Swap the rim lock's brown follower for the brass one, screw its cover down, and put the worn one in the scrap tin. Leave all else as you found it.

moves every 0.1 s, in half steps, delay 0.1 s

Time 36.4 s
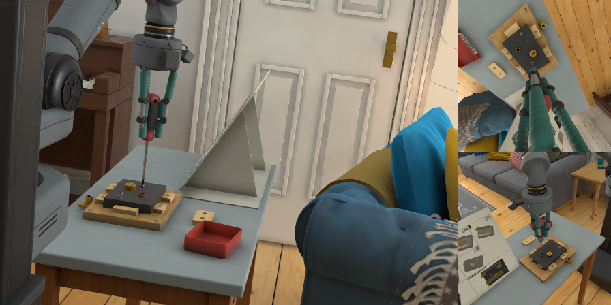C513 R466587643500600500401500489028e450503587

R504508502500382500500
R502508503500380500500
R501508502503380500500
R501508502503380500500
R502508503500378500500
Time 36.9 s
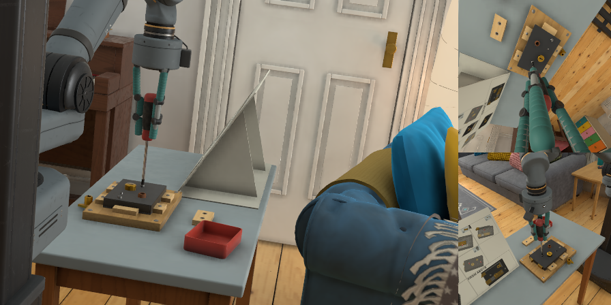C513 R466587643500600500464500407028e452503587

R501508504500380500500
R502508503501382502500
R501508502501380502500
R500508503500382500500
R500508503500380500500
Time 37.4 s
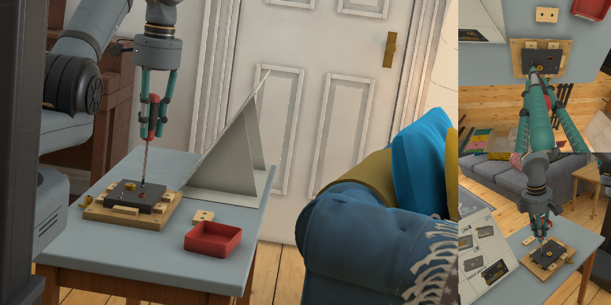C513 R466586643500600500569500427028e454504587

R501508502501380502500
R500508500501378502500
R500508500500380500500
R498508501500382500500
R500508500500380500500
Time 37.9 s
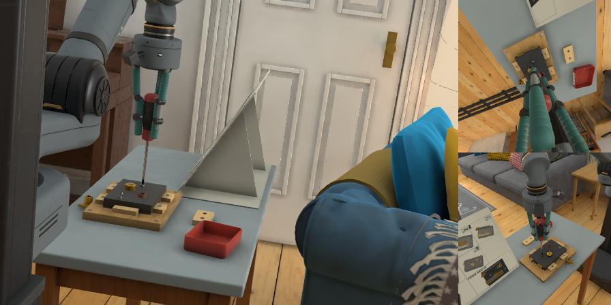C513 R466586643500600500595500531028e455504586

R500508500500378500500
R500508500500380500500
R500508500500380500500
R502508499500390500500
R503500500498430501500
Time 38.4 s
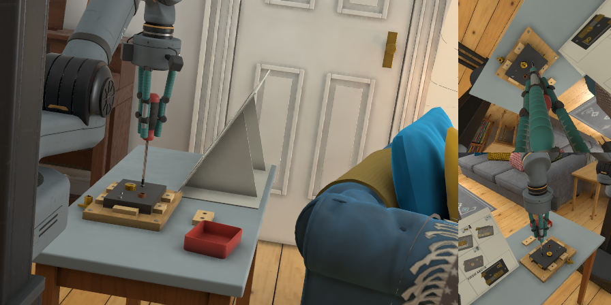C513 R465586643500600501514499599028e456505585

R501492502498482501500
R500490500499544498500
R499492498500594497500
R500498500500612497500
R502500503500618500500e501502502
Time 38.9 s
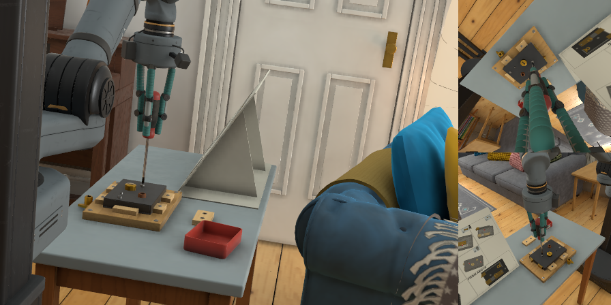C513 R466585643500600500519500598028e456505585

R500500503500618500500
R500500500500616500500
R498498501500616500500
R500500500500618500500
R503500500499618498500
